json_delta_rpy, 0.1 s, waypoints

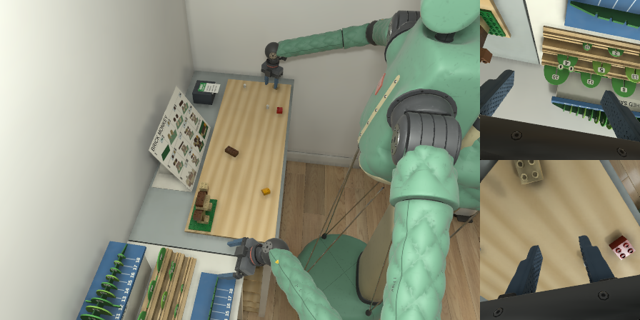R 569 -691 868, 0 0 -100, -92 39 0, 48. L 533 391 951, 77 0 -64, 0 100 0, 110. Base. Camera 358 891 2112, 16 -62 -77, -97 -23 -1

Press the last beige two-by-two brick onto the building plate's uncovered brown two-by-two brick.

{"right": {"position": {"x": -15.4, "y": -89.6, "z": -28.6}, "rotation": {"roll": 0.0, "pitch": 0.0, "yaw": -1.1}}, "left": {"position": {"x": 0.0, "y": -0.1, "z": -0.2}, "rotation": {"roll": 0.0, "pitch": -0.5, "yaw": 0.1}}, "base": {"forward": 0.1, "left": 0.5, "turn_left": 0.0}}
